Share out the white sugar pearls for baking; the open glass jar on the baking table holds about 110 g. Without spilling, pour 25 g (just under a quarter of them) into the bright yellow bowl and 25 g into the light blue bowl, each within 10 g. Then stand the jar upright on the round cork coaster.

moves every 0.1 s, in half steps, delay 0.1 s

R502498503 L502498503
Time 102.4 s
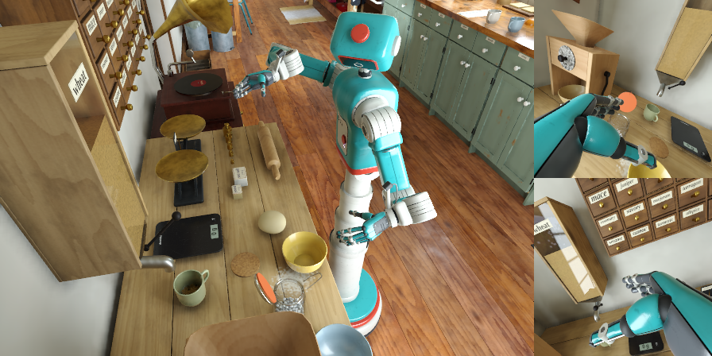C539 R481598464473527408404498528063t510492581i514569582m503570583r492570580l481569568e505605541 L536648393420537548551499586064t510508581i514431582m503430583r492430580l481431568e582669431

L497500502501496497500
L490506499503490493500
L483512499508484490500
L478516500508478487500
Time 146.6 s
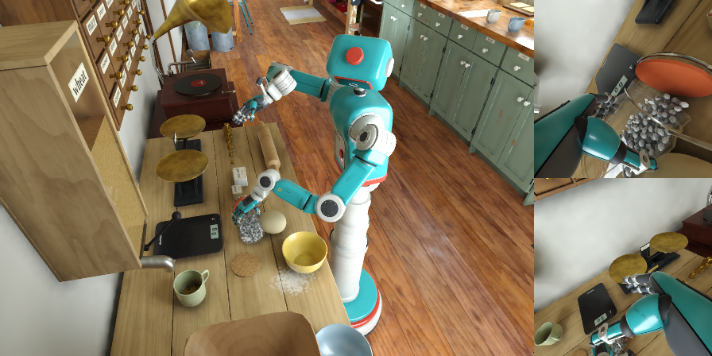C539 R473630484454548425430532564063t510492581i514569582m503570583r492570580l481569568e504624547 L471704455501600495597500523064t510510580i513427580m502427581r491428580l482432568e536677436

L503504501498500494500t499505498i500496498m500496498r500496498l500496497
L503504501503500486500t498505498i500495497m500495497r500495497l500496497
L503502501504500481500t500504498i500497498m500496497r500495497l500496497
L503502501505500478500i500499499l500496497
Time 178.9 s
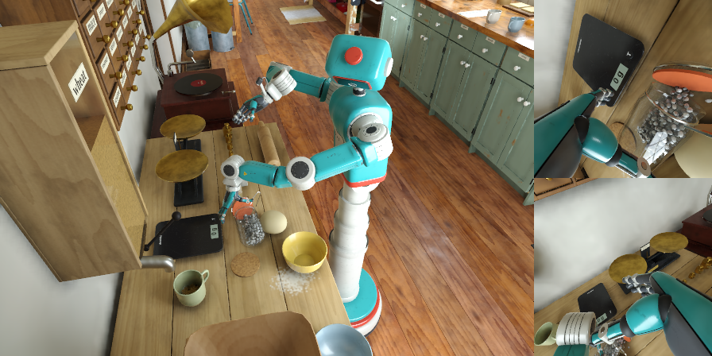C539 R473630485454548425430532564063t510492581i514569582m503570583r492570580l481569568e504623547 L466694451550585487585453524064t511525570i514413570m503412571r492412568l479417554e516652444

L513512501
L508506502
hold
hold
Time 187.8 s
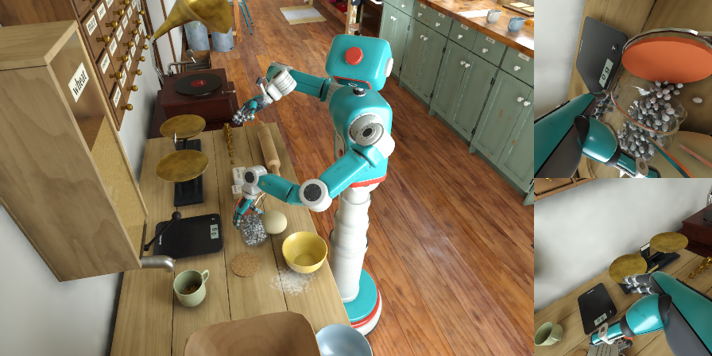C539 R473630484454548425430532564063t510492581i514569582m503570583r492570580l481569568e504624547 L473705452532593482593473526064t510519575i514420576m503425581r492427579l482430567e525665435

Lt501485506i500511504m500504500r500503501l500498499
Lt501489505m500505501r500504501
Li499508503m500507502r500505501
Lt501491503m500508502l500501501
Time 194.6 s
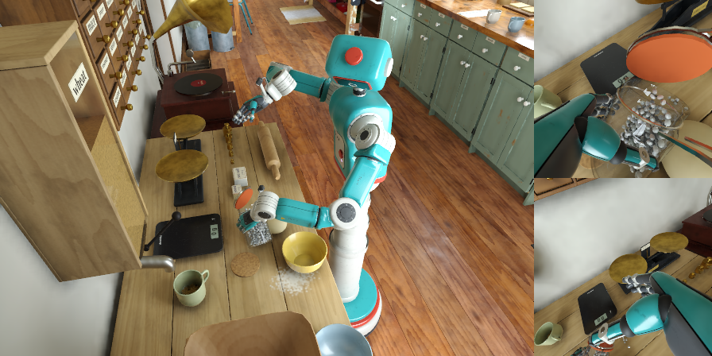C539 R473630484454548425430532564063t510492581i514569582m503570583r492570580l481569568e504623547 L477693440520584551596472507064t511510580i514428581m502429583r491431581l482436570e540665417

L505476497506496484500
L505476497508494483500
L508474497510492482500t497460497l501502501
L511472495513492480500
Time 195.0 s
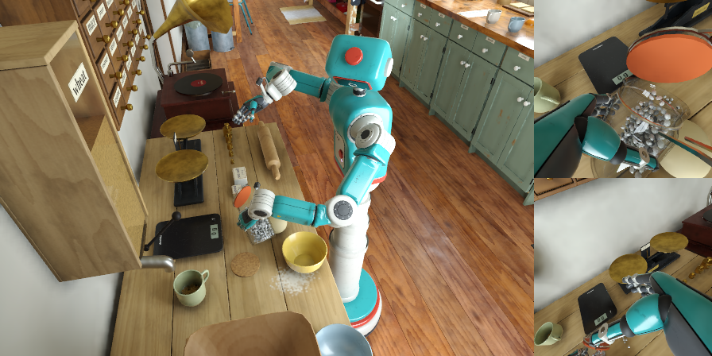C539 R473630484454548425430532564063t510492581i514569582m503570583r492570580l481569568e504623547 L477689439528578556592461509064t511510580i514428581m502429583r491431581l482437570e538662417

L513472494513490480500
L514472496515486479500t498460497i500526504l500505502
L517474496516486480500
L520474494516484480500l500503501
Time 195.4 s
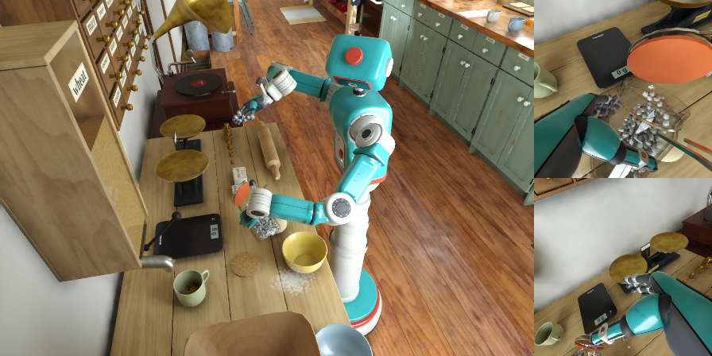C539 R473630484454548425430532564063t510492581i514569582m503570583r492570580l481569568e504623547 L479683438534567565584446511064t510510580i514427580m502428583r491430581l482436570e536660417

L523474495517484482500
L524476496518484484500
L525478498518484484500
L526480500518482484500e516496487
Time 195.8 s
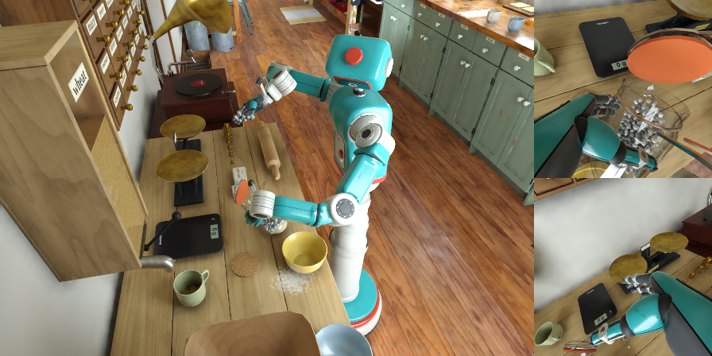C539 R473630484454548425430532564063t510492581i514569582m503570583r492570580l481569568e504623547 L483678437534554577574434513064t510509581i514427580m502428583r491430581l482437570e538659415

L529482500519482485500
L532484501520482487500
L534484502521482489500
L535484503522482490500
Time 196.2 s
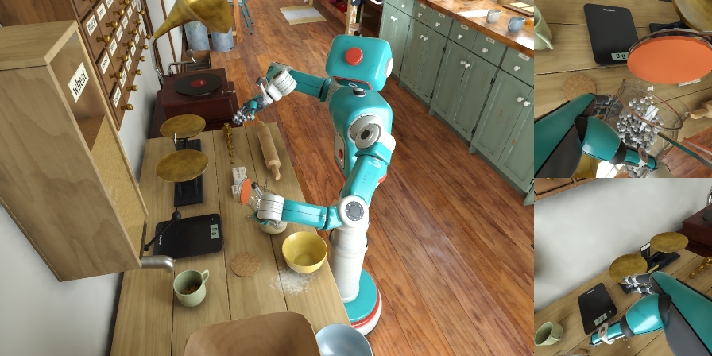C539 R473630484454548425430532564063t510492581i514569582m503570583r492570580l481569568e504624548 L489675436529539587565425512064t510509581i514427580m502428583r491430581l482437570e543659411

L537486505521480491500
L538488504521480491500
L539490506521480491500
L539492506522480493500
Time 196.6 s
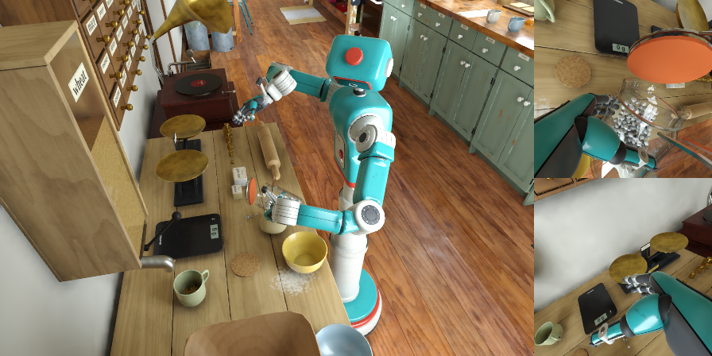C539 R473630484454548425430532564063t510492581i514569582m503570583r492570580l481569568e504624548 L495672437518523596558419509064t510509581i514427580m502428583r491430581l482437570e553660408

L539494506522480493500
L539494506520482494500
L537496505517482494500
L532498505516484495500t504452495i499533502m500521499r501507501
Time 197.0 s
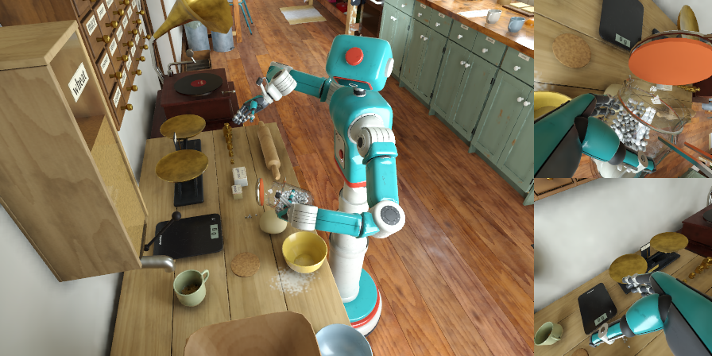C539 R473630484454548425430532564063t510492581i514569582m503570583r492570580l481569568e504624548 L503671437504508600553415504064t508509580i514428581m502429583r491430581l482437570e565660406

L528498506514486496500t505448494
L525498505511488498500
L521498503508490497500
L516498502508492497500
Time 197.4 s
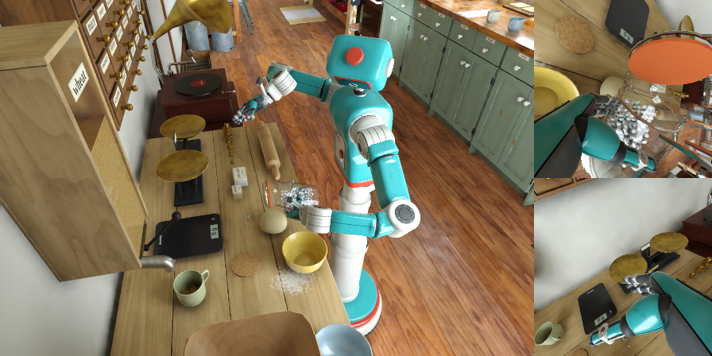C539 R473630484454548425430532564063t510492581i514569582m503570583r492570580l481569568e504624548 L508670438494498600550413502064t509510580i513428581m502429583r491430581l482437570e574660406

L511498502
hold
hold
hold
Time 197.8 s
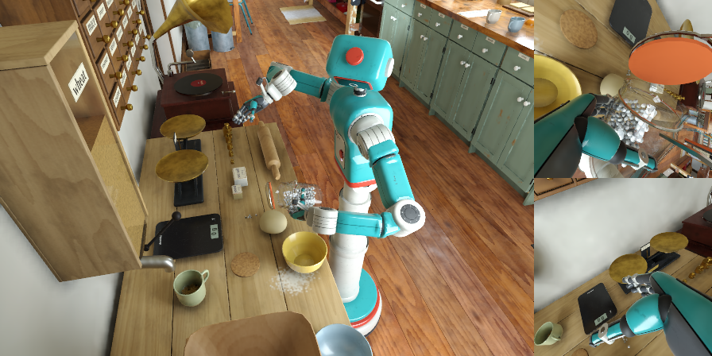C539 R473630484454548425430532564063t510492581i514569582m503570583r492570580l481569568e504624548 L510670438490495599549413500064t510510580i513428581m502429583r491430581l482437570e576661407

hold
hold
hold
hold
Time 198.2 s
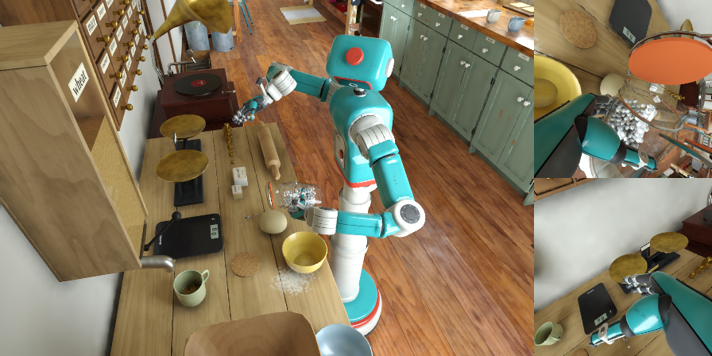C539 R473630484454548425430532564063t510492581i514569582m503570583r492570580l481569568e504624548 L510670438490495599549413501064t510510580i513428581m502429583r491430581l482437570e576661407

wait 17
L507496503501496497500
L511496502501492494500
L517496504503488493500
L521496503506486494500
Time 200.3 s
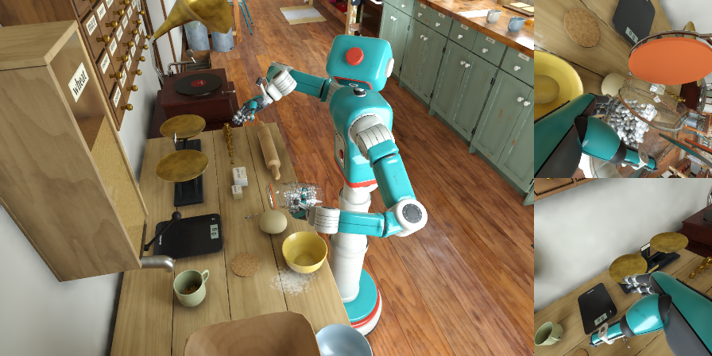C539 R473630484454548425430532564063t510492581i514569582m503570583r492570580l481569568e504624548 L511670438486495599547412502064t510510580i513428581m502429583r491430581l482437570e578661408

L524496504507484493500
L525496503509482492500
L528498503511480491500
L530498502510478489500
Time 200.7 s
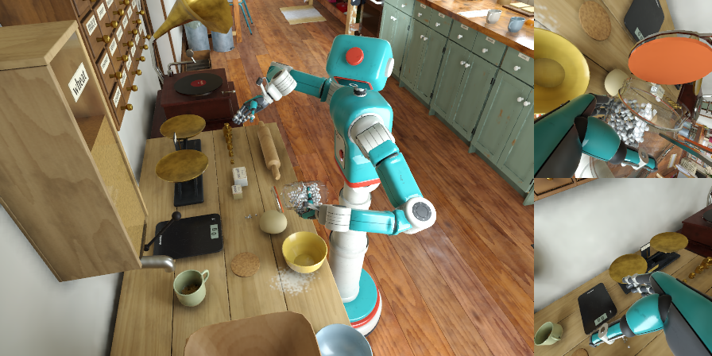C539 R473630484454548425430532564063t510492581i514569582m503570583r492570580l481569568e504624548 L515670438474491596541409503064t510510580i513428581m502429583r491430581l482437570e584663411

L530500502511478488500
L530500502514476489500
L531502504514476489500
L531504504512478490500
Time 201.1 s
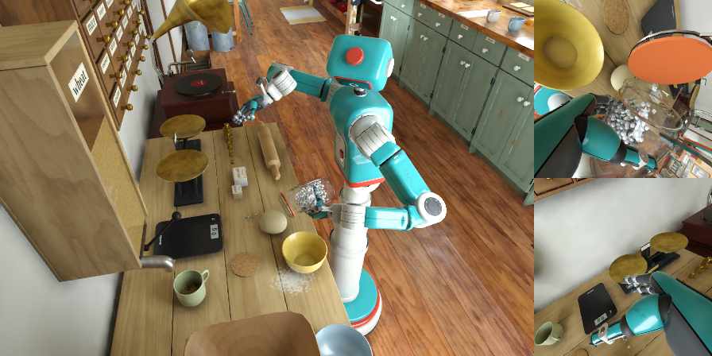C539 R473630484454548425430532564063t510492581i514569582m503570583r492570580l481569568e504624548 L521670437457486589533406501064t510510581i513428581m502429583r491430581l482437570e593664417

L529506505513478491500
L528506503515478490500
L523506502517482489500
L517504501517484489500e517492515
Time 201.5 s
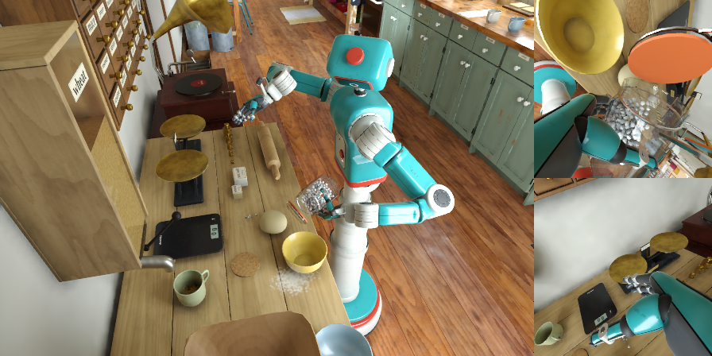C539 R474630484454548425430532564063t510492581i514569582m503570583r492570580l481569568e504624547 L526672437442482579526403496064t510510581i513428581m502429583r491430581l482437571e602665425

L509502499515488490500
L506498498516492492500
L503494498516494492500
L503494498513494491500
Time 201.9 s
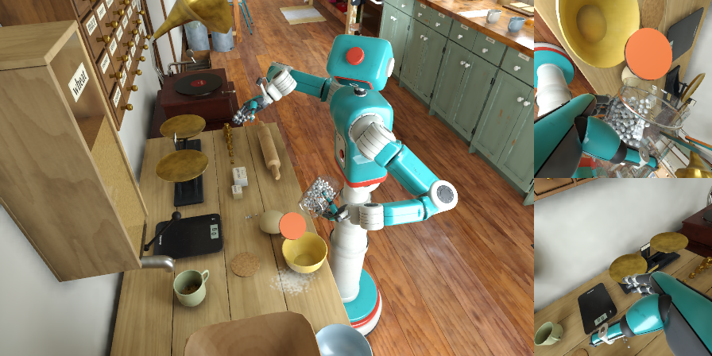C539 R473630484454548425430532564063t510492581i514569582m503570583r492570580l481569568e504624547 L527673436434477572520403487064t511509581i513428581m502429583r492430581l482437571e605664427

L504492500512496492500
L504492500511498495500
L504492500509500496500
L502494499507500496500
